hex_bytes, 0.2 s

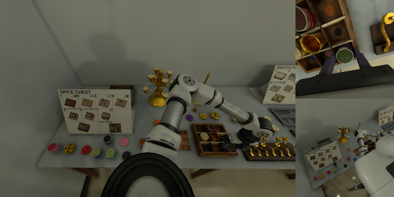R 463 637 210, -1 100 -1, 99 1 -13, 56. Base. Head 0 48. Camera 696, 0 74 67, 100 0 0

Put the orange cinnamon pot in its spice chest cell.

8157A06AD8008008007EC800800800800800
